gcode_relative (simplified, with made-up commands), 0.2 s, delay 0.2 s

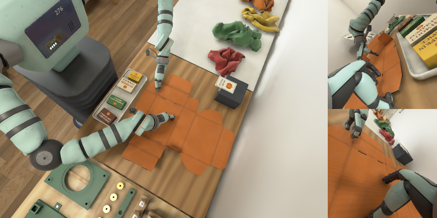R 517 -20 12, 3 3 -100, 54 84 4, 81, tips 11 -13 102, 18 88 105, 4 89 105. L 406 139 7, 10 -23 -97, -40 88 -25, 29, tips 14 -10 91, 13 -68 91, 5 -37 62. Base. Camera 608 -256 780, -14 36 -92, 87 48 6

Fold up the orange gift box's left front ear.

T1 G91 G1 X0.0 Y0.0 Z0.0 A0.0 B0.0 C0.0 S73.8
T1 M100 (thumb) 0.8 1.1 0.0
T1 M100 (middle) 0.1 0.9 0.4
T2 G91 G1 X0.4 Y-6.1 Z17.7 A-4.0 B-1.9 C0.1 S26.7
